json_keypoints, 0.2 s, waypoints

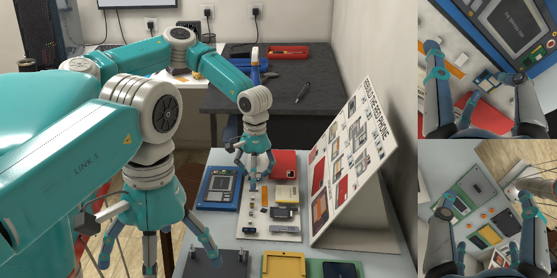R 316 -329 285, 0 0 -100, 0 100 0, 126, tips 0 -73 123, 72 0 123, 0 72 123, -72 0 123. L 480 313 27, 0 0 -100, -99 12 0, 37, tips 0 25 123, 93 0 112, 0 -25 123, -93 0 112. Base. Camera 410 -782 687, -4 89 -45, 100 2 -5
{"right": {"points": [315.9, -328.9, 405.4, 315.8, -402.0, 285.4, 315.6, -255.9, 285.3], "thumb": [0.0, -72.6, 123.2], "index": [72.4, 0.0, 123.3], "middle": [0.0, 72.4, 123.3], "ring": [-72.4, 0.0, 123.3]}, "left": {"points": [479.3, 313.4, 147.5, 451.2, 316.3, 27.4, 507.9, 309.4, 27.6], "thumb": [0.0, 25.3, 122.9], "index": [92.6, 0.0, 111.7], "middle": [0.0, -25.3, 123.1], "ring": [-92.6, 0.0, 111.7]}, "base": [0.0, 0.0, 0.000]}

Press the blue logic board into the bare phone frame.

{"left": {"points": [479.0, 313.4, 145.1, 450.8, 316.4, 25.0, 507.7, 309.4, 25.2], "thumb": [0.0, 24.8, 123.6], "index": [95.6, 0.0, 108.7], "middle": [0.0, -25.0, 123.0], "ring": [-95.6, 0.0, 108.7]}}
